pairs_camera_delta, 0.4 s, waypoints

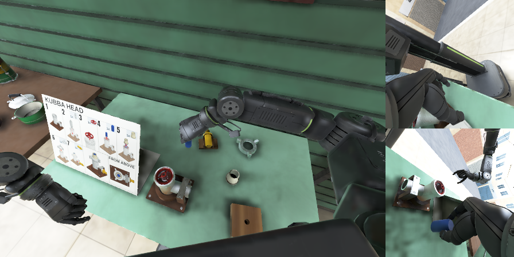R -17 37 527, -21 33 92, -86 38 -34, 12, tips 13 21 104, 13 52 106, 6 38 52, -8 35 47, -18 35 42. L -323 232 447, 25 42 87, -65 -59 47, 41, tips 12 -3 104, 13 -75 105, 5 -37 62, -8 -34 55, -18 -33 50. Base. Head -8 52. Camera 630, 0 -62 -79

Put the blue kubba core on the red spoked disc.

R: position x=-63 y=+55 z=-77 rotation rx=+0.1 ry=-4.1 rz=-6.9 grip=-12 thumb thumb_x=+1 thumb_y=+13 thumb_z=-3 index index_x=+3 index_y=-15 index_z=-5 middle middle_x=+0 middle_y=+0 middle_z=+0 ring ring_x=+0 ring_y=+0 ring_z=+0 little little_x=+0 little_y=+0 little_z=+0 | L: position x=+0 y=+0 z=+0 rotation rx=+0.1 ry=+0.0 rz=+0.0 grip=+1 thumb thumb_x=+1 thumb_y=+0 thumb_z=+0 index index_x=+0 index_y=+0 index_z=+0 middle middle_x=+0 middle_y=+0 middle_z=-1 ring ring_x=+0 ring_y=+0 ring_z=+0 little little_x=+0 little_y=+0 little_z=+0
